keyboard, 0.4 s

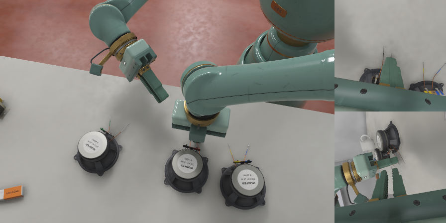R -28 544 343, 58 41 -70, -33 91 26, 11. L 55 607 268, 1 100 1, 98 -1 -22, 0. Camera 631, -2 87 49, 100 3 0

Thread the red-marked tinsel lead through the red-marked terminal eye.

L> d8 f9 w1 e10
